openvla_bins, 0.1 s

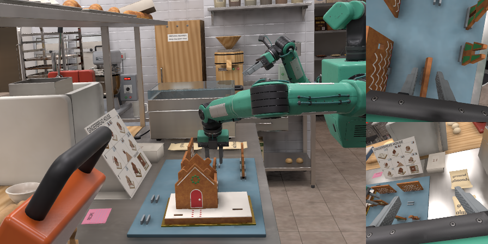R 294 -225 2146, -81 58 -1, -5 -5 100, 110. L 117 141 1765, 8 86 51, 99 -3 -11, 36. Base. Camera 582, -5 -98 -19

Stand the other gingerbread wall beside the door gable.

128 128 128 128 128 128 255 128 131 129 128 128 128 84 128 128 128
